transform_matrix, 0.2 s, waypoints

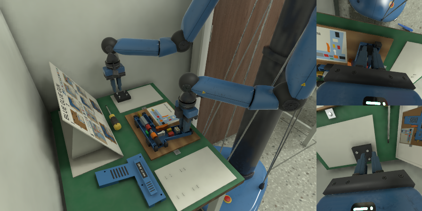R 545 -338 862, 0 0 -100, 99 11 0, 18. L 332 2 818, 0 0 -100, -11 99 0, 17. Base. Camera 661 542 1432, -28 -73 -62, -93 37 -1
right matrix: -0.107 0.994 0.001 0.545 0.994 0.107 0.002 -0.338 0.002 0.001 -1.000 0.862; gripper: 0.018
left matrix: -0.994 -0.108 0.001 0.332 -0.108 0.994 -0.003 0.002 -0.001 -0.003 -1.000 0.818; gripper: 0.017
base: 0.000 0.000 0.000

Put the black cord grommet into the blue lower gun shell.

right matrix: -0.107 0.994 0.002 0.545 0.994 0.107 0.009 -0.337 0.009 0.003 -1.000 0.862
left matrix: -0.994 -0.109 0.001 0.332 -0.109 0.994 -0.004 0.002 0.000 -0.004 -1.000 0.818; gripper: 0.027
base: 0.001 0.000 0.000
